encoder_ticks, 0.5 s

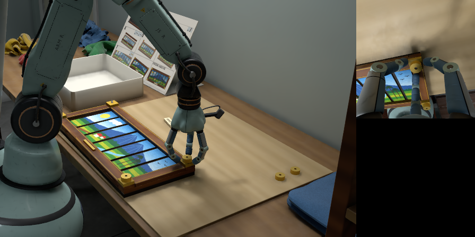R joints 23 6 127 7 37 105, 313 -141 865, -1 0 -100, -69 -73 1, 38, tips 0 -27 146, 24 13 147, -24 14 146. Torso joints 177. Base. Camera -397 -1140 1561, 51 75 -43, 83 -55 2
2311,2122,3490,2122,2474,3247,38,0,-27,146,24,13,147,-24,14,146,177,0,0,2048

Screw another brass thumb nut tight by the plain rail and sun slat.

2322,2085,3440,2114,2560,3238,39,0,-28,146,24,13,147,-24,14,146,177,0,0,2048
